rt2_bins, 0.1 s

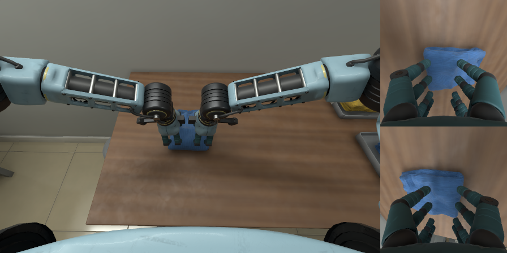R 429 -38 84, 20 10 -97, -98 1 -20, 47, tips 19 -32 131, 19 32 131, -19 31 131, -19 -31 131. L 431 54 84, 21 -10 -97, 98 1 21, 47, tips 18 32 131, 19 -31 131, -19 -31 131, -19 31 131. Base. Head 0 57. Camera 123 0 604, 54 0 -84, 0 -100 0

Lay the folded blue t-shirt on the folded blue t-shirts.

0 124 128 125 128 128 128 148 128 128 128 128 128 128 128 128 128 128 128 128 124 128 125 128 128 127 150 128 128 128 128 128 128 128 128 128 128 128 128 128 128 128 128 128
